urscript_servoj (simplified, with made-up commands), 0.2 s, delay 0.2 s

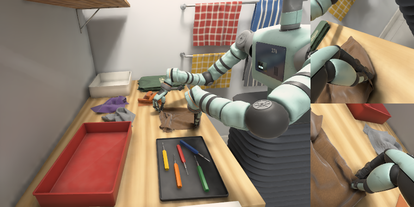R joints 37 30 -20 98 59 -88 40, 560 -164 802, -2 5 -100, 94 35 0, 0, tips 14 32 106, 18 44 106, 6 44 106. L joints 70 41 -74 103 106 -59 -22, 400 0 801, 0 0 -100, 25 97 0, 0, tips 11 -43 103, 19 -39 105, 6 -42 105. Torso joints 210. Base. Camera 619 715 1258, -4 -90 -43, -100 6 -5
right: servoj([0.6426, 0.5234, -0.3507, 1.7152, 1.0274, -1.5303, 0.6969])
right: rq_move(255)
right: set_thumb([0.014, 0.032, 0.106])
right: set_index([0.018, 0.044, 0.106])
right: set_middle([0.006, 0.044, 0.106])
left: servoj([1.2145, 0.7220, -1.2848, 1.7972, 1.8535, -1.0383, -0.3774])
left: rq_move(255)
left: set_thumb([0.011, -0.043, 0.103])
left: set_index([0.019, -0.039, 0.105])
left: set_middle([0.006, -0.042, 0.105])
set_torso([0.210])
set_base([0.000, 0.000, 0.0000])

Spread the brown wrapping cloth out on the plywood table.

right: servoj([0.7692, 0.4600, -0.4012, 1.5358, 1.0645, -1.4565, 0.5427])
right: set_thumb([0.017, 0.067, 0.087])
right: set_index([0.015, 0.020, 0.094])
right: set_middle([0.004, 0.032, 0.099])
left: servoj([1.1898, 0.7901, -1.2778, 1.8378, 1.7749, -0.9804, -0.2741])
left: set_thumb([0.016, -0.064, 0.091])
left: set_index([0.015, -0.023, 0.095])
left: set_middle([0.004, -0.033, 0.100])
set_base([0.000, 0.000, 0.0001])
